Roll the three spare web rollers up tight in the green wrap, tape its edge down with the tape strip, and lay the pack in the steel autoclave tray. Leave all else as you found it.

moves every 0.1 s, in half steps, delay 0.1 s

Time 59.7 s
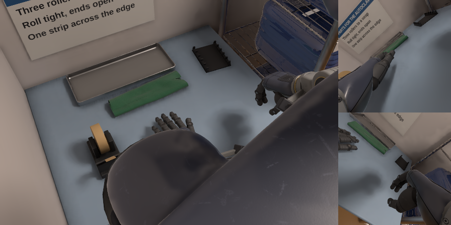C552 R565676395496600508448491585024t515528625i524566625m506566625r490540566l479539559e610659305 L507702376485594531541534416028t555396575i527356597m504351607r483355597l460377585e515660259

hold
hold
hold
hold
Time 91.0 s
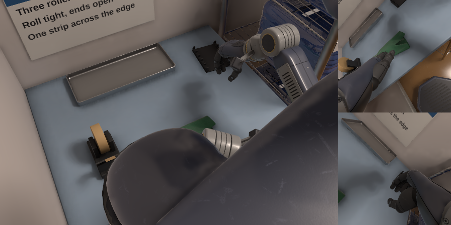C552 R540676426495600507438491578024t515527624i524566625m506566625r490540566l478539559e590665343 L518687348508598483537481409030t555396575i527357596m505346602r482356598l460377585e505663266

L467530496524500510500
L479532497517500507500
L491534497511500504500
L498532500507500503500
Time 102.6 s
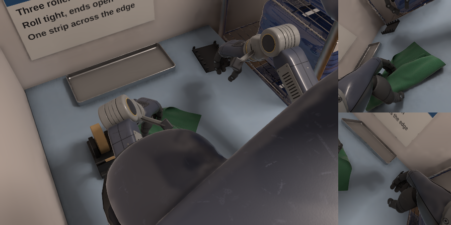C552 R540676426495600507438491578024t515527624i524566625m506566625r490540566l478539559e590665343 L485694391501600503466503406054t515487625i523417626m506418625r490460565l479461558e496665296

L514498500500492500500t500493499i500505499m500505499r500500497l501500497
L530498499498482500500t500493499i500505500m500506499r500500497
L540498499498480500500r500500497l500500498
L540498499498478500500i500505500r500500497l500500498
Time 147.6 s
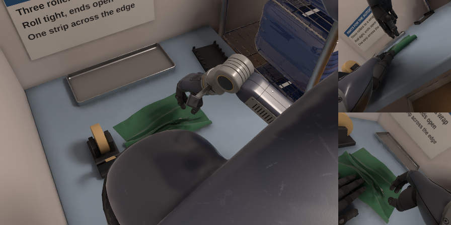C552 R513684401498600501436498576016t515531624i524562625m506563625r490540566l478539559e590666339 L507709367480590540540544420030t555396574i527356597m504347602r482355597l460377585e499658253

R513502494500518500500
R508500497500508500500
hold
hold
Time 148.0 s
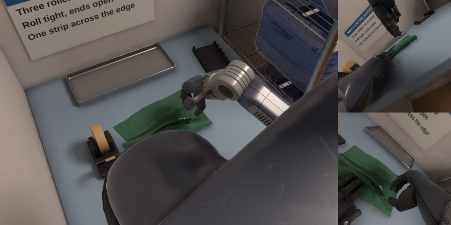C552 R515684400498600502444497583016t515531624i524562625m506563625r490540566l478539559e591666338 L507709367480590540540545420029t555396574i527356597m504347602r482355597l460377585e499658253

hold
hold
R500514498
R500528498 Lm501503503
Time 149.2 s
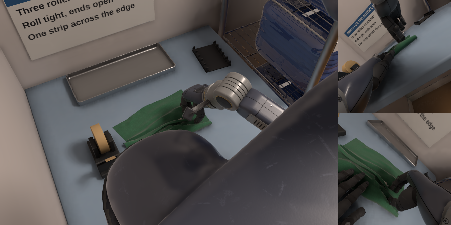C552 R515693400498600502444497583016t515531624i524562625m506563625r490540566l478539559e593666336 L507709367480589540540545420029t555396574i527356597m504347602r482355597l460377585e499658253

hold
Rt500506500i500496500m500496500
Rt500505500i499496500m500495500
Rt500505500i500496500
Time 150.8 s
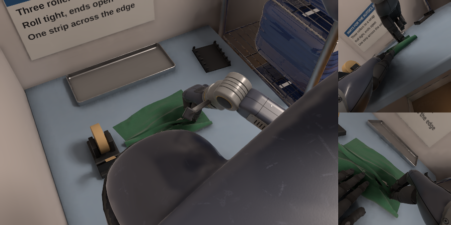C552 R515693400498600502444497583000t515542626i524551626m506551627r490540563l479540556e593666336 L507709366480590540540545420030t555396574i527356597m505347602r482355597l460377585e499658253

R497478507r500500497l500500498 L500480498
R499482504l500501498 L503472504500498500500
Rr500501497l500501498 L506474509500494500500m500499499
Rl500501498 L509482519500490500500m500498498
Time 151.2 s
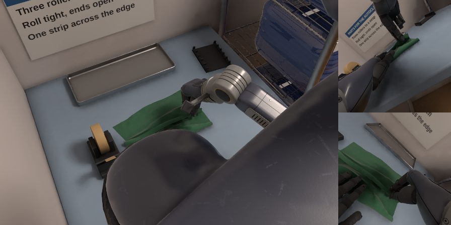C552 R514689402498600502444497583000t515542626i524551626m506551627r490540559l479540554e591666338 L507705367480590540540544420029t555396574i527356597m505348604r482355597l460377585e500658253

Rl500501498 L513490528500486500500
Rr499501499 L516494532500482500500
Rl500501499 L516494532498482500500
Rr500501499 L510496525500486500500
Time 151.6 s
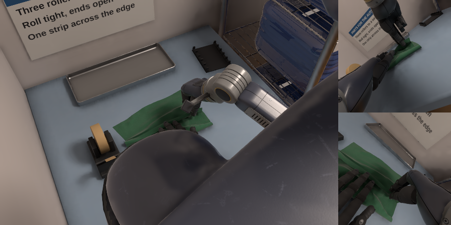C552 R514689402498600502444497583000t515542626i524551626m506551627r490541557l478541551e591666338 L510703372476590537549544425029t555396574i527356597m505347602r482355597l460377585e500662262

Rr500502499 L506498511
hold
hold
hold
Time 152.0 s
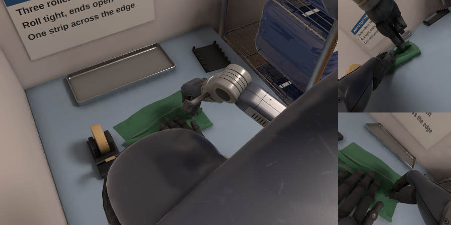C552 R514689402498600502444497583000t515542626i524551626m506551627r490543556l478542551e591666338 L511702376474590536553544428029t555396574i527356597m505347602r482355597l460377585e500664269

hold
hold
R496498511 L509498480
R490498522 L516498461500502500500
R489504520 L518498452
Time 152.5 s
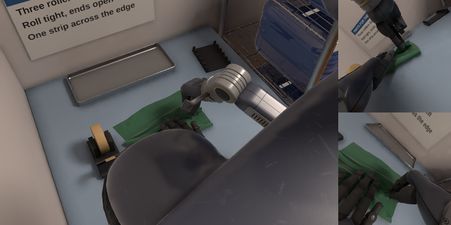C552 R514689404498600502444497583000t515542626i524551626m506551627r490543556l478542551e589666340 L512702373474590536553544428029t555396574i527356597m505347602r482355597l460377585e499663266

R492512514 L516498453500504500500
R494518511 L519496454
R495518509 L517498459500502500500
R499512504t501509497i499496499m500497497r500499502l500499501 L510498474
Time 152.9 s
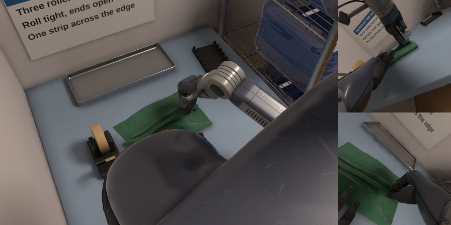C552 R512692407498600502444498583000t515542626i524551626m506551627r490543556l478542551e588665341 L516702363475590537551544426029t555396574i527356597m505347602r482355597l460377585e498661258

Rt501499499i500504500m501505499r500499504l501499503
Rt500492499i500510501m501509499r500497507l501498507 L502500498
Rt500490498i499506498m500509499r500498508l500499504
Rt500490499i500512500r500499505
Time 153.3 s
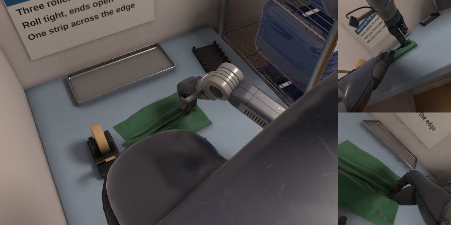C552 R511693408498600502444497583000t515540625i524553626m506555625r490541560l479540554e588665341 L517702361475590536551544426029t555396574i527356597m505347602r482355597l460377585e498661258

Rt500495499r500500502l500500502
Rt500499500i500504499r500500501
R500496498i500499499r500500501
R500480500l500500501
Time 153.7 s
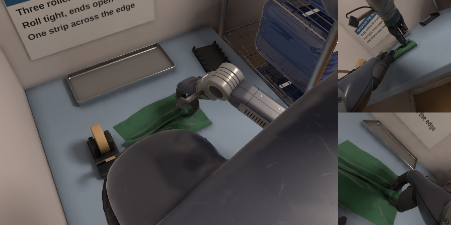C552 R511693407498600502444497583016t515531624i524563626m506562625r490540565l478540558e588665341 L517702361475590536551544426029t555396574i527356597m505347602r482355597l460377585e498661258

R498464500t500501500l501499501
R491466497498500498500t501505499i500498500m500498500r500500499l501499500
R478474492495500497500t500501500i500499500m500499500r499500500l501499501
R461488486493498495500t500499500i500501500m500500501r500500501l500500501
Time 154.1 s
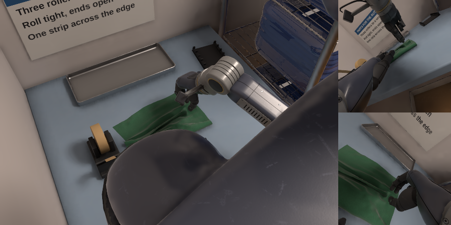C552 R510687407498600501444498583013t515533624i524561625m506561625r490540566l479539559e586665343 L517702361475590536551544426029t555396574i527356597m505347602r482355597l460377585e498661258

R448500482490498491500t500497501i500501500m500501500r500500501
R442504481488498492500
R442504481488496492500
R442504479488496492500
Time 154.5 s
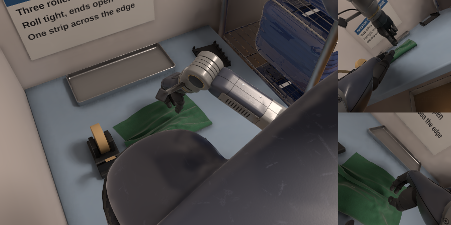C552 R500687404504600494443507582014t515532624i524561625m506561625r490540566l479539560e577662350 L517702361475590536551544426029t555396574i527356597m505347602r482355597l460377585e498661258

R446504481489498494500
R467502487493500497500
hold
hold
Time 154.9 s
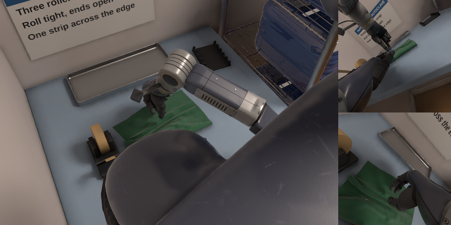C552 R489688400509599487442516580015t515532624i524561625m506561625r490540566l479539560e567657354 L517702361475590536551544426029t555396574i527356597m505347602r482355597l460377585e498661258

hold
hold
hold
R499510504
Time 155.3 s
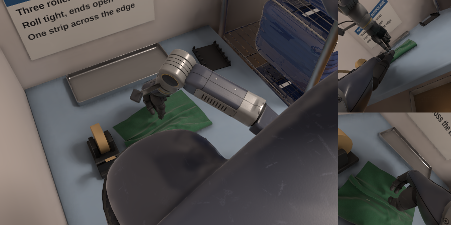C552 R489688400509599487442516580015t515532624i524561625m506561625r490540566l479539560e568657354 L517702361475590536551544426029t555396574i527356597m505347602r482355597l460377585e498661258

R495522509500502500500
R495522509
R499518504500502500500
R502516500
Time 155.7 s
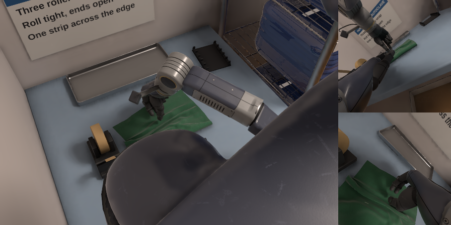C552 R488691402509599487443516580015t515532624i524561625m506561625r490540566l479539560e567657354 L517702361475590536551544426029t555396574i527356597m505347602r482355597l460377585e498661258

R501516496t500498500i500503500m500503500
R503510493502500502500
R505502493505500503500t500496500i500504500m500504500
R507500493505500503500t500496500i500506501m500504501
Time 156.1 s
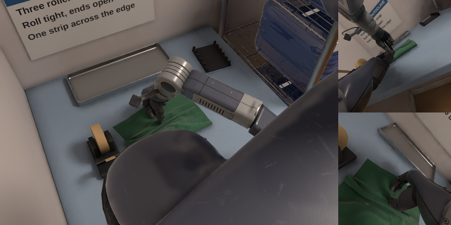C552 R488694401509599487443515581017t515530624i523562625m506563625r490540566l479539560e568658354 L517702361475590536551544426029t555396574i527356597m505347602r482355597l460377585e498661258

R507500493505500503500t500496500i500507501m500504501
R507500493505500503500t500496500i500508501m500504500
R507502491505500503500t500497500m500504500
R505502491t500495500i501508500m500506500
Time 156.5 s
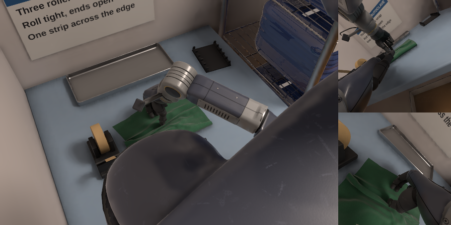C552 R489694400506599491443511581027t515526624i523569625m506568625r490540566l479539560e571659352 L517702361475590536551544426029t555396574i527356597m505347602r482355597l460377585e498661258

R505502493502500502500i501507500m500503500
R505502493t500495500i501509500m500504500
R507500493502500500500t500496500i500507500m500503500
R507500491502500500500t500494500i500509500m500506500
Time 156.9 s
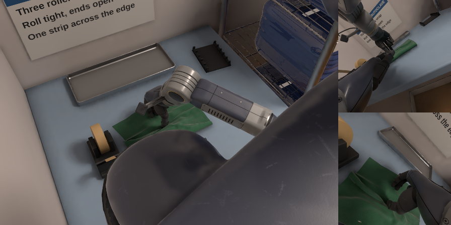C552 R490694399504600493443508582038t515521624i524575625m506573625r490540566l479539560e573660350 L517702361475590536551544426029t555396574i527356597m505347602r482355597l460377585e498661258

R505502491502500502500t500494500
R505500493t500491500i500507500m500505500
R505500493t500492500m500504500
hold
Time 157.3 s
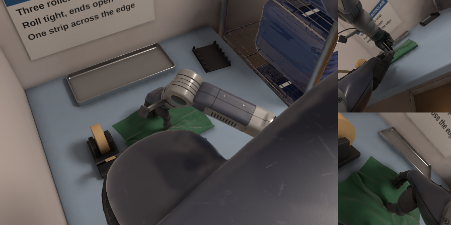C552 R491694398503600495443506582051t515516624i524584625m506579625r490540566l479539560e574661349 L517702361475590536551544426029t555396574i527356597m505347602r482355597l460377585e498661258

Rt500498500i500501500
Rt501505500i500499500m500498500r500500499
Rt501511499i500496500m500496499r500500497l500500498
Rt501511499i500495500m500495499l501500497
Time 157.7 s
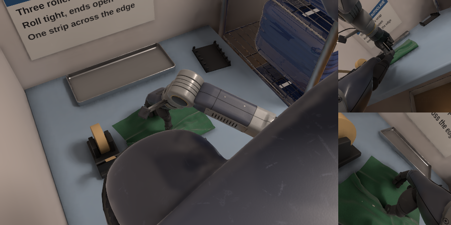C552 R491694398503600495443506582055t515513624i524585625m506580625r490540566l479539560e575661349 L517702361475590536551544426029t555396574i527356597m505347602r482355597l460377585e498661258

Rt500508499i500495500r500500497
Rt500503500i500496500m500497500r500500497l501501497
Rt499492501i500498500m500504501r500500502l500500502
Rr500500502l500500502
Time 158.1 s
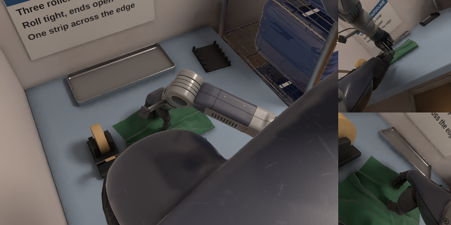C552 R491694398503600495443506582041t516522624i524580625m506575624r490540562l479540556e575661349 L517702361475590536551544426029t555396574i527356597m505347602r482355597l460377585e498661258

Rl500499502
Rt500497500r500500502l500500501
Rl500500501
Ri500500501m500502501 L498504500500502500500
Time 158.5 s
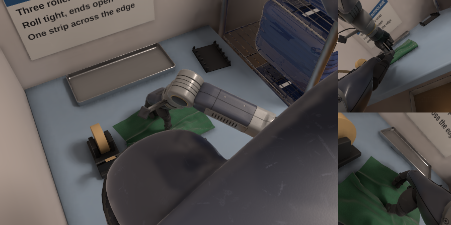C552 R491694398503600495443506582051t515514624i524580625m506579625r490540565l479539559e575661349 L517702361475590536551544426029t555396574i527356597m505347602r482355597l460377585e498661258

L489512504500504500500
L483518507498506500500
L485522505498506500500
L489522504
